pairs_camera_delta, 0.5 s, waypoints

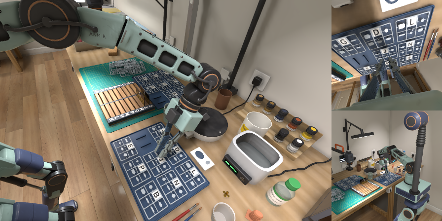R -13 135 563, -43 80 41, 53 59 -61, 14. Base. Camera 1338, 6 -73 -68

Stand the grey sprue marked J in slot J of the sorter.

position x=-17 y=+31 z=+14 rotation rx=+0.4 ry=-0.6 rz=-0.1 | base forward=+0 left=+0 turn_left=+0.0
